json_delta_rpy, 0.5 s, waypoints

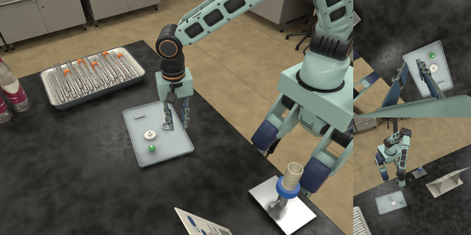R 505 -139 148, -1 1 -100, 93 -36 -1, 30. Base. Camera 812 402 763, -35 -63 -69, -85 53 -5

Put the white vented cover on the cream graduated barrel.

{"arm": {"position": {"x": 46.6, "y": -120.5, "z": -77.9}, "rotation": {"roll": -0.4, "pitch": -0.3, "yaw": 12.6}}, "base": {"forward": -0.1, "left": 0.0, "turn_left": 0.0}}
